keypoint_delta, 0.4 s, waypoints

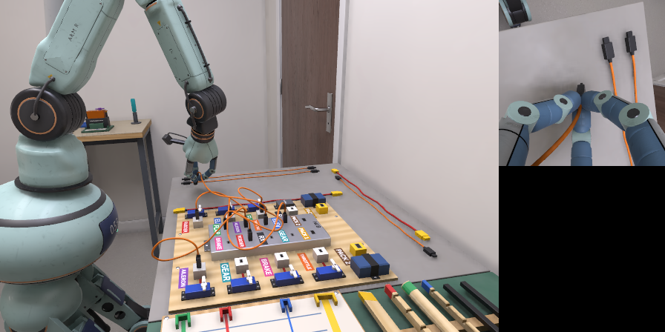R -162 319 894, -22 88 42, 58 -23 78, 1, tips 0 -10 147, 7 3 148, -8 4 147. Base. Camera 367, -1 31 95, 100 4 0

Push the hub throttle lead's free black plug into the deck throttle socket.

R501491497504499504499501497t500507496i491497494m501500500 B500500500
